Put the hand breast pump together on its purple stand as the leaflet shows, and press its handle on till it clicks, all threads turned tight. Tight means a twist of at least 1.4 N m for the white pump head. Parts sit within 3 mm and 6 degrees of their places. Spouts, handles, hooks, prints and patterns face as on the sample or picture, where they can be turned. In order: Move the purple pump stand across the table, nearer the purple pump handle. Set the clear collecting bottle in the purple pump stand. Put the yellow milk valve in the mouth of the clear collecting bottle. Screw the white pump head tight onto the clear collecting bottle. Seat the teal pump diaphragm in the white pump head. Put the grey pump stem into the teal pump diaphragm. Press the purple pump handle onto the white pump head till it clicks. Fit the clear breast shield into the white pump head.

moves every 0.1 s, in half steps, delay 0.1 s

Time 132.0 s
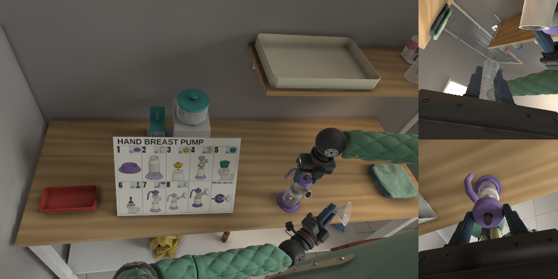C550 R612711387500600500600500500055e727621352 L636714364571471564451415516022e480699292

R499498498500470500500
R499498498500452500500
R499498496500442500500e502486509
R499498496500446500500
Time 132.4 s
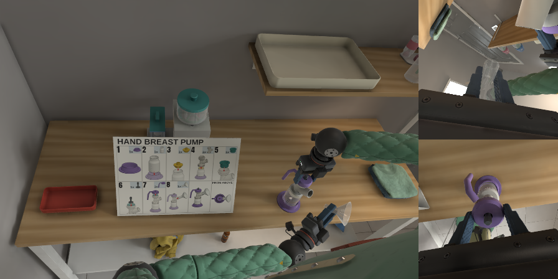C550 R612711387500600500595500531055e727619353 L636714364571471564451415516022e480699292

R499498498500460500500
R501504498500478500500
R501512498 L498496499
L494496509
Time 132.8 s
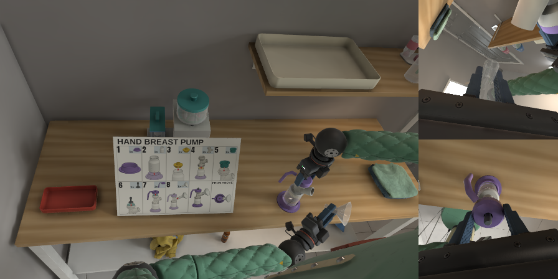C550 R612711387500600500588500548055e727618354 L636713364571471564451415516022e480699292

L487494524
L481492538
L475490545
L476490543
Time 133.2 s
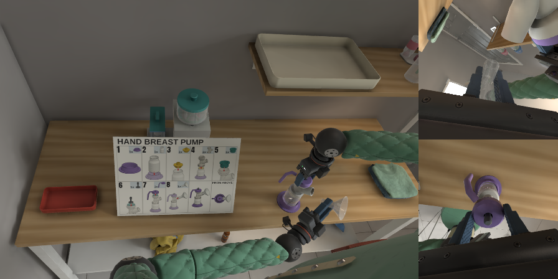C550 R612711387500600500588500548055e727618354 L633713371571471564451415517022e478696297

L480490536
L488492520
hold
hold
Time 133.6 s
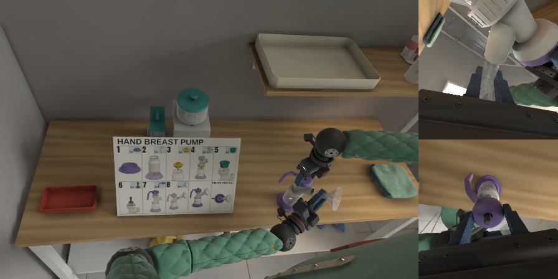C550 R612711387500600500588500548055e727618354 L630712377571471564451415517022e476694300

hold
L496498499500502500500
L494500498
L489502501502502501500
L487504503502502499500
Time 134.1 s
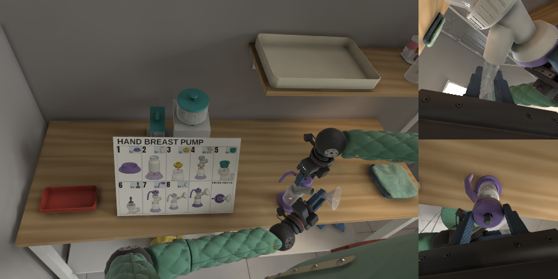C550 R612711387500600500588500548055e727618354 L629712377572471564451415517022e475694301

L486504505
L488506505502502501500
L488506505
L488504507500500500500
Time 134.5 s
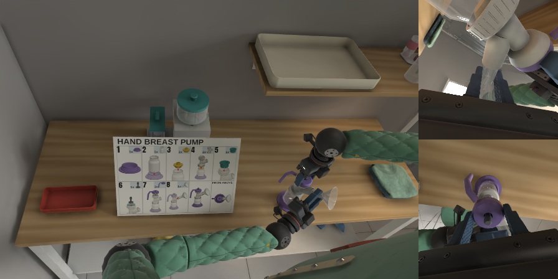C550 R612711387500600500588500548055e727618354 L627714378573470562451414516022e474692303

L485508510
R501514496500500500500 L482510514
L480512513
L480512511
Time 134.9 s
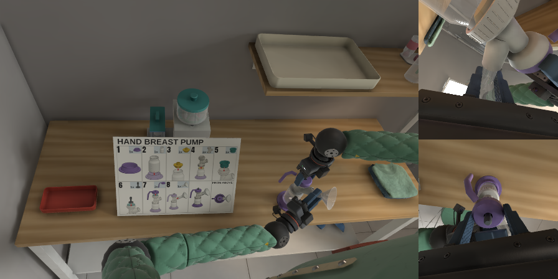C550 R612711387500600501588500548055e727619354 L626714379573470562451415517022e473691305

hold
hold
hold
L494500500
